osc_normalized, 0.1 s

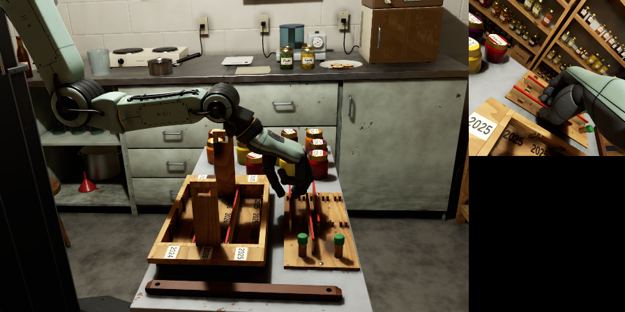R 665 154 63, 8 3 -100, 94 33 8, 14, tips 19 40 148, 31 72 150, 9 73 149, -13 48 79. Base. Camera 952 -715 531, -40 83 -38, 91 42 -5

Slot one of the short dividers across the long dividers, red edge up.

[0.000, 0.000, -0.025, 0.000, 0.000, 0.000, 0.82, 0.000, 0.012, 0.000, 0.000, -0.016, 0.000, 0.000, -0.017, 0.000, 0.000, 0.000, 0.000, 0.000, 0.000, 0.000]
